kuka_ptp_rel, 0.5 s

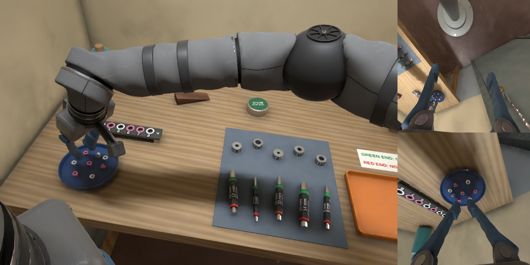R joints 83 9 -96 49 -126 73 -159, 772 -74 65, 39 3 -92, -7 100 0, 18. L joints 101 42 -77 123 -117 128 -149, 390 143 290, 0 0 -100, 13 99 0, 124. Camera 306 113 576, 43 -55 -72, -76 -64 4

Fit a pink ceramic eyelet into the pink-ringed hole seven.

R: PTP_REL {A1 -0.81, A2 -0.40, A3 -0.27, A4 -0.74, A5 -0.28, A6 -1.10, A7 0.42}
